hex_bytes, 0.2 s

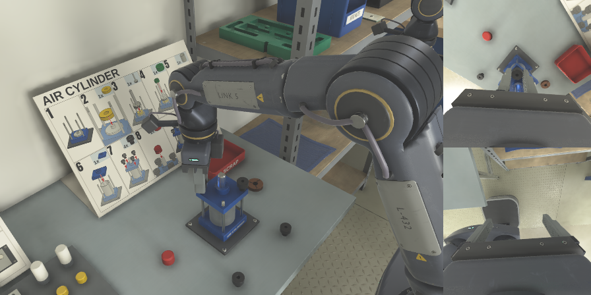R 410 444 738, 0 100 0, 67 0 74, 110. L -47 513 531, 0 100 0, 10 0 99, 24. Base. Camera 650, -1 62 78, 100 1 0

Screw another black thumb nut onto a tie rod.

8008008008008008000007FF7FD8047FB800DB4FF0800800800
